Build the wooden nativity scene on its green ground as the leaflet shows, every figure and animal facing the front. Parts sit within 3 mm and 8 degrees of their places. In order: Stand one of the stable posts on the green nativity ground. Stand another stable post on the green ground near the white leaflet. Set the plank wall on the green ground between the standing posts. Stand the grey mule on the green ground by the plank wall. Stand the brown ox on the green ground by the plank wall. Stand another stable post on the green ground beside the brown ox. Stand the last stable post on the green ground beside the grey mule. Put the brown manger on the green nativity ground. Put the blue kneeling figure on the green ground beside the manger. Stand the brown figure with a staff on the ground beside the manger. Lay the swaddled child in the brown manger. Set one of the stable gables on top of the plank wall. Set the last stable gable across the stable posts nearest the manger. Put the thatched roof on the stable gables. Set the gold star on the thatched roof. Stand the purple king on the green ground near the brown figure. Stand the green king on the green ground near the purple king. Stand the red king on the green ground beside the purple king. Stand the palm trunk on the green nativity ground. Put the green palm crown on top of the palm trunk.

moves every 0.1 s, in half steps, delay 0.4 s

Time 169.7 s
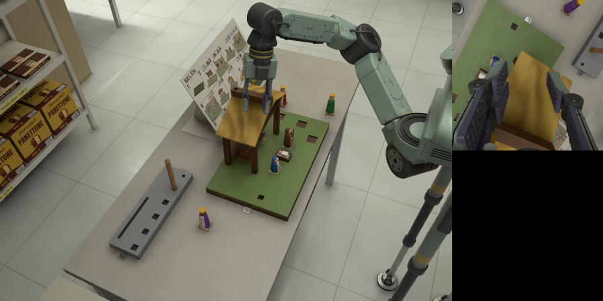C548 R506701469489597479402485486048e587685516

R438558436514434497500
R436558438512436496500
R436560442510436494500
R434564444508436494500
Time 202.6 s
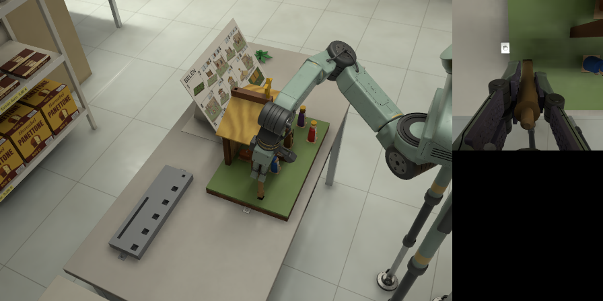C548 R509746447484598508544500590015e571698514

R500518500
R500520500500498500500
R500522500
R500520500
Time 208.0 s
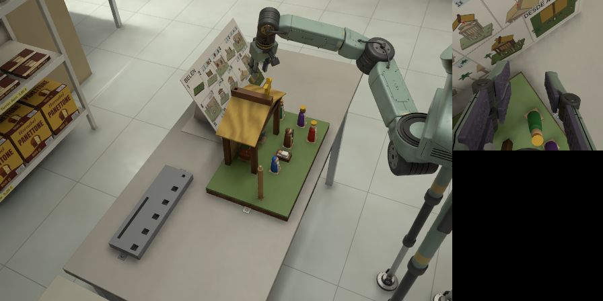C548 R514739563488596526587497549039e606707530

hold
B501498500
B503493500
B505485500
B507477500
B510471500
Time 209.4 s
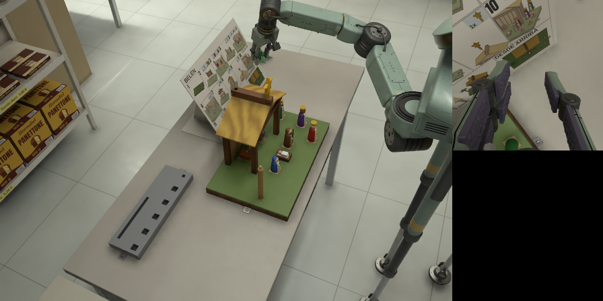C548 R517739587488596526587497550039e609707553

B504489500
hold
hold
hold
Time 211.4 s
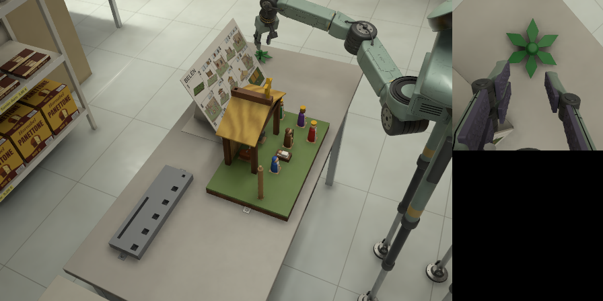C548 R522759637490595531594499533039e605717571

R500500500
R498504502
R494524508
R493544516
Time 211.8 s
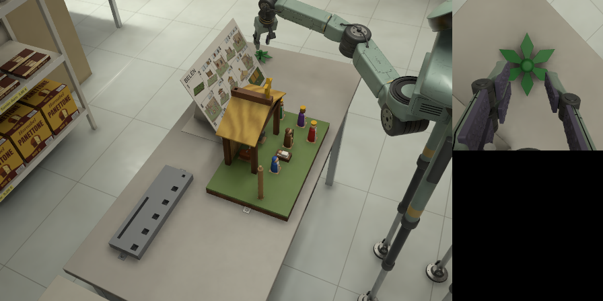C548 R522762642490594532595500531039e600719570

R493548518500498500500
R497542514
R498536508
R498530502502500502500
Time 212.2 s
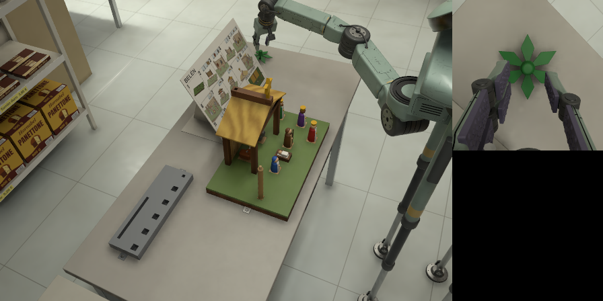C548 R521765643490594532595500531039e599720570

R500518500
hold
hold
R500500500500500500461
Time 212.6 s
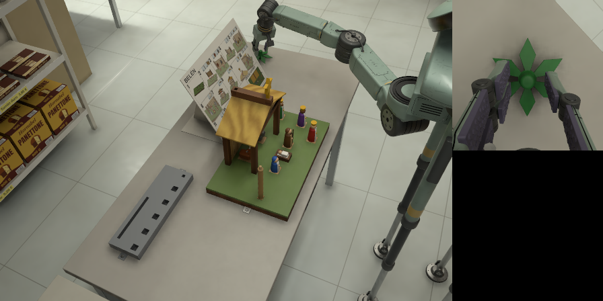C548 R520774646489594532595500532039e597724570

hold
hold
hold
hold
hold
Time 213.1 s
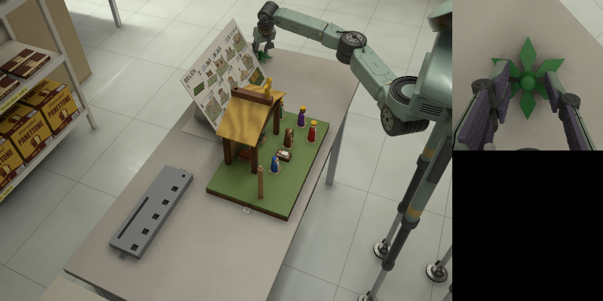C548 R520776646489594533595500532039e598726570

hold
hold
hold
hold
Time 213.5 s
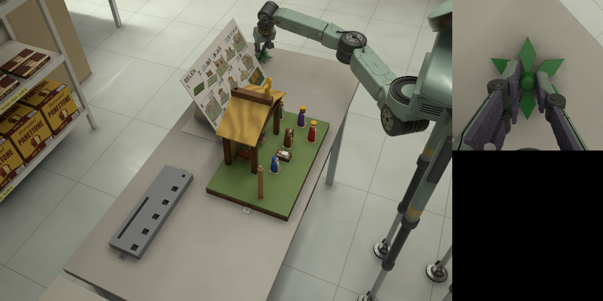C548 R520776646489594533595500532017e598726570

hold
hold
R500478498
R502454494
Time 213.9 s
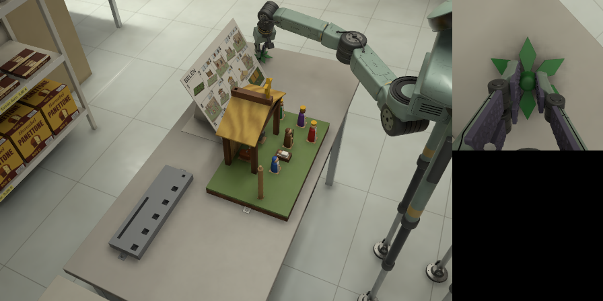C548 R520776646489594533595500532016e598726570

R513440476498496498500
R524442455498492496500
R536444431496488496500e576476511
R543446410494484496500e590482509
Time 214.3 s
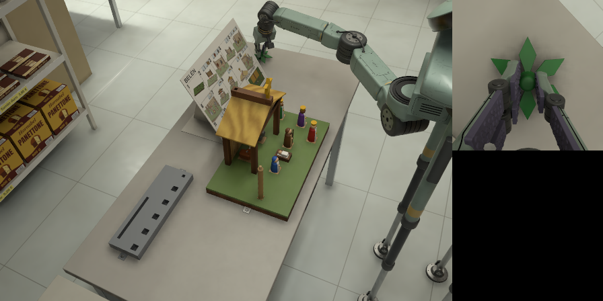C548 R520774646489594533595500532016e598725570

R548452398494482496500
R546460394494482496500
R542468392494482494500
R540470390494482494500
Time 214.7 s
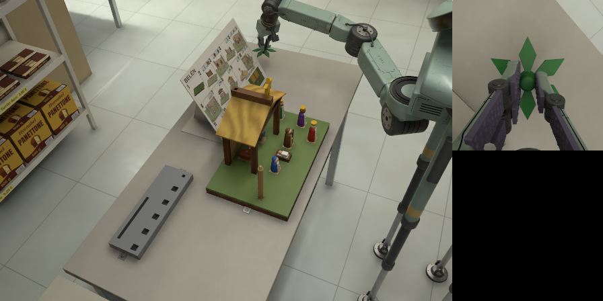C548 R525762637489594532593499537016e608719572

R538472383492480496500
R534474385492480496500
R528476385494480496500e530496495
R524476381494480496500e524496495
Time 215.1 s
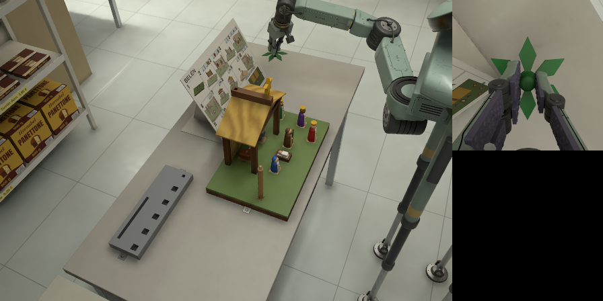C548 R534752615487595528587498549016e626715572

R520478379494480498500e522478491
R516478381494480498500e519456485
R512478378494480498500e510460488
R510480380492480498500e498478494
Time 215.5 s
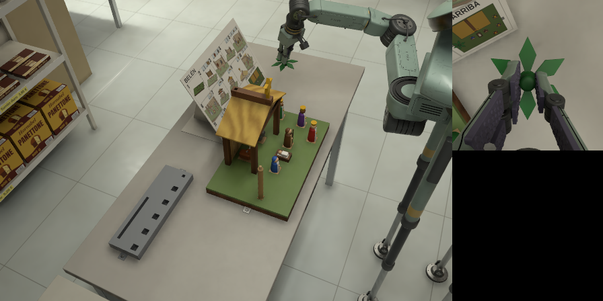C548 R542746590486596523579497561016e637713571

R506480378492478500500e488482496
R504480378494478500500e478482499
R504478376496478500500
R502476376494478500500
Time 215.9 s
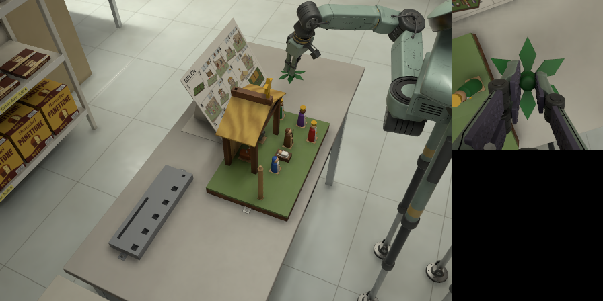C548 R545742564484597518569498572016e641706568

R500474382494480500500
R498474382494478502500e438484500
R496474382496478504500
R492474380496478504500
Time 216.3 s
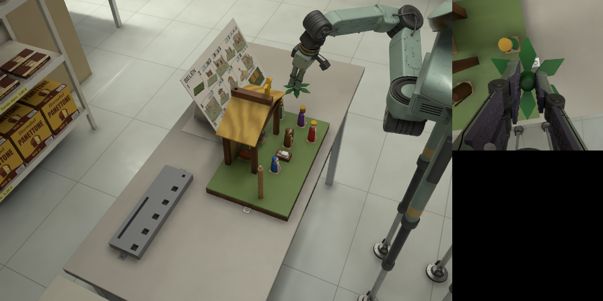C548 R546737538481597513557500582016e637701568

R486474378496476504500
R480474377496476504500e395474478
R472478381496476504500e371494475
R464482381498474504500e369492463
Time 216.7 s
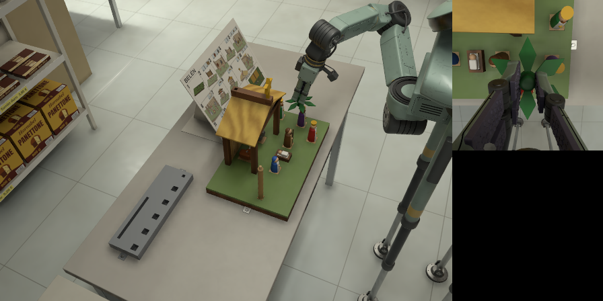C548 R546732514478597507544503590016e625696567

R456486388498474506500e370498451
R446490390500476508500e366510441
R434496398502476508500e377512432
R426500403502476508500e401498428
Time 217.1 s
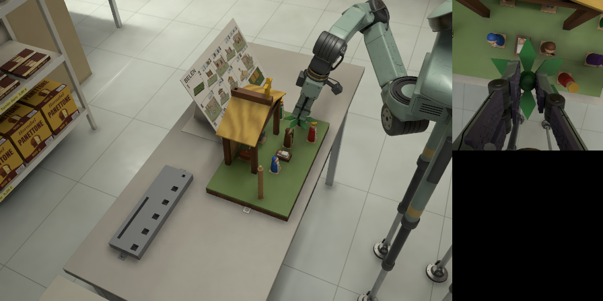C548 R542726488475597502528505596016e603690562

R419500413504478508500e409508427
R415502427504480510500e415524431
R424506445504484508500
R441506464504490506500
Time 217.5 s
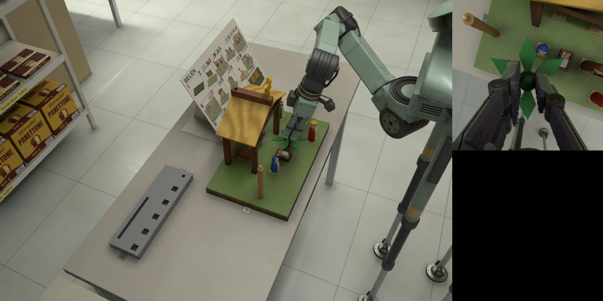C548 R531724465471596498509505599016e575690549

R467502483
hold
hold
hold
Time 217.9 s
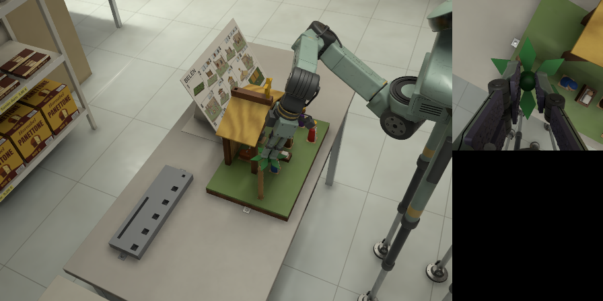C548 R514725449468595497495501600016e558692534

hold
hold
R498508500
R498516500
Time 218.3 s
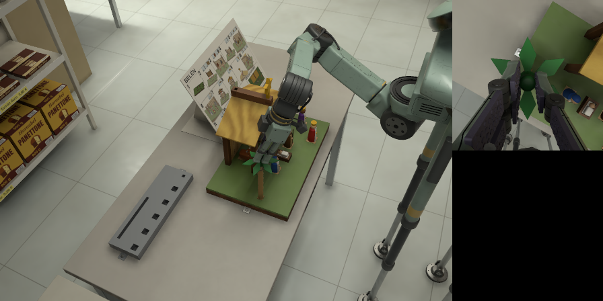C548 R510725447466594497493500600016e556692531

R500520500
R500518500
R502520500
R502522500
R500516500
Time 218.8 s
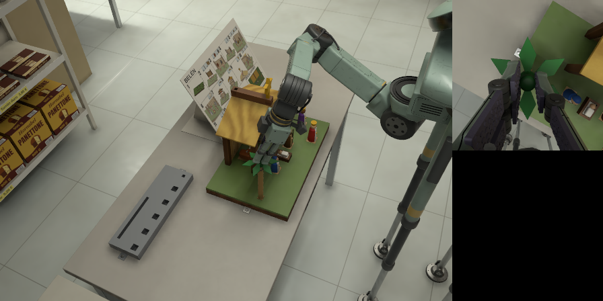C548 R510726447466594497493500600016e556693532

hold
hold
R500502500500500500516
hold
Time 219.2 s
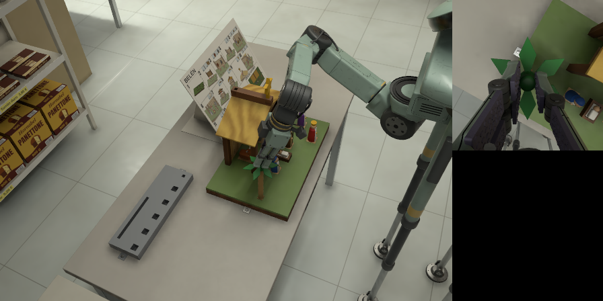C548 R510731447466594497493500600016e555695533

hold
hold
hold
hold
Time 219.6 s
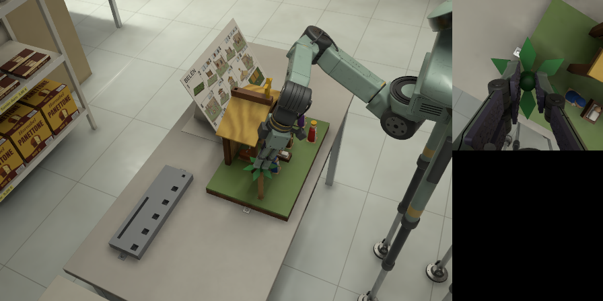C548 R510732447466594497493500600017e555695533

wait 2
R504482498
R510464494
R521456477502500502500
R532458457504500502528
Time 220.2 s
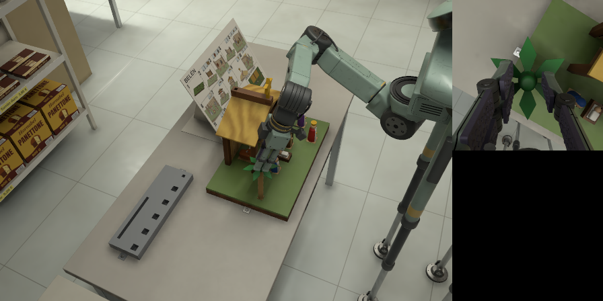C548 R510732447466594497493500600032e555695533

R543464428504502502500e470480433
R551470406504502502500e459486409
R546482394e466476397
R542490388502500500500e474474391
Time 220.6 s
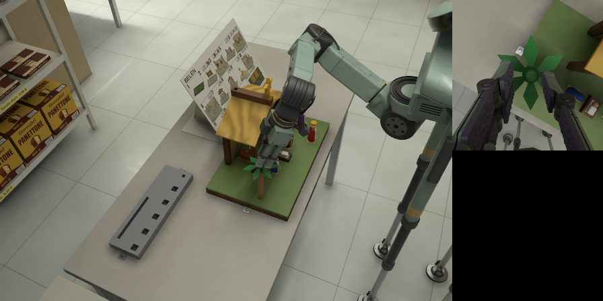C548 R512726445465594498493500600032e556691530

R534498385e466500381
R528508381e472508381
R522518383e482508391
R520522391494498500500e493504404
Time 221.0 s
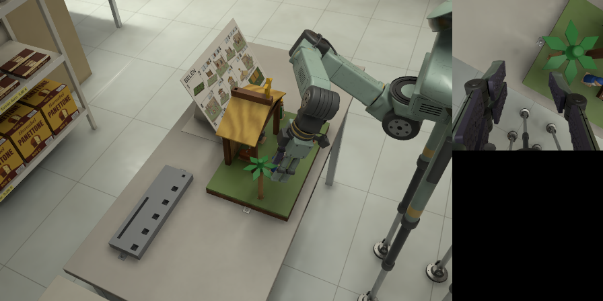C548 R522720426464593501494497600053e549686513

R515522411494498498500
R508520436494498498500
R503512466
hold
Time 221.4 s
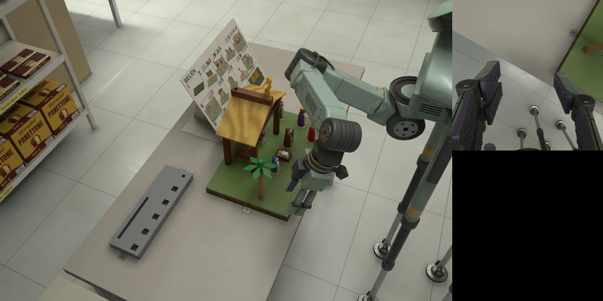C548 R528721401465594502494496600060e544686487

hold
hold
hold
hold
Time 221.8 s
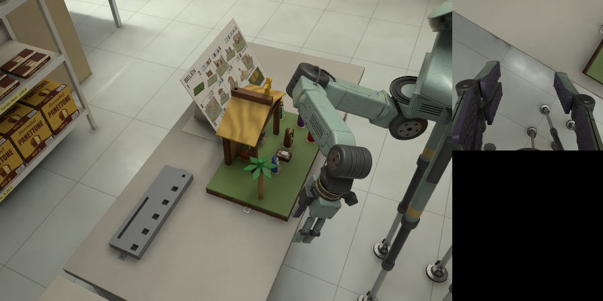C548 R530725386466594498493499600060e543687475

hold
hold
hold
hold
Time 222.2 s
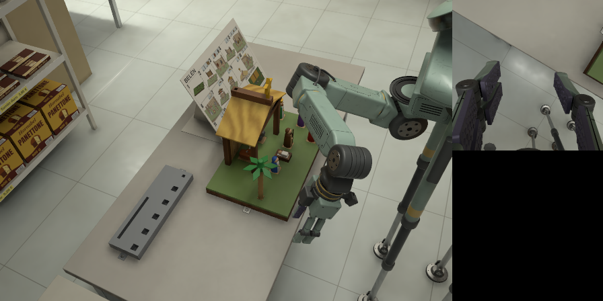C548 R530725386466594498493500600060e543687476

hold
hold
hold
hold
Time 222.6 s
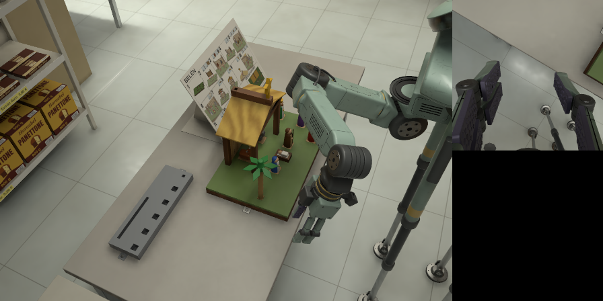C548 R530725386466594498493500600060e543687476

hold
hold
hold
hold
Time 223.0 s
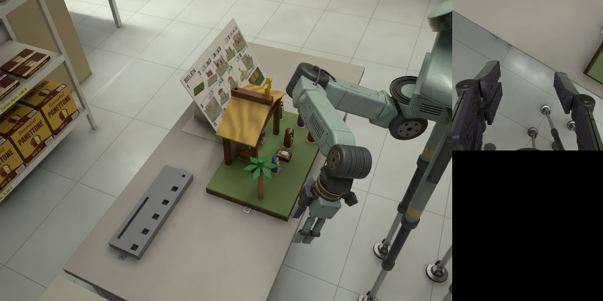C548 R530725386466594498493500600060e543687476

done
